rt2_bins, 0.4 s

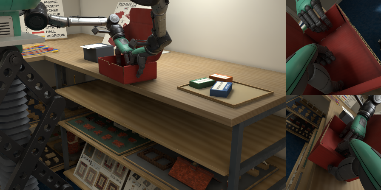R 444 -112 859, 4 22 -98, 17 96 22, 13, tips 16 40 123, 22 67 125, 4 68 125, -12 68 122, -27 73 109. L 504 47 838, 0 -2 -100, 9 100 -2, 55, tips 15 -10 124, 21 -81 125, 4 -80 125, -13 -83 122, -27 -85 109. Base. Camera -379 -1084 1205, 62 71 -32, 75 -66 -1

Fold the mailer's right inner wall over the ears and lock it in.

0 128 128 129 129 128 128 255 127 129 127 128 127 128 128 127 128 128 127 128 128 127 128 128 128 128 128 128 128 108 128 128 128 128 127 128 128 127 128 128 128 128 128 128 128 128 128 128
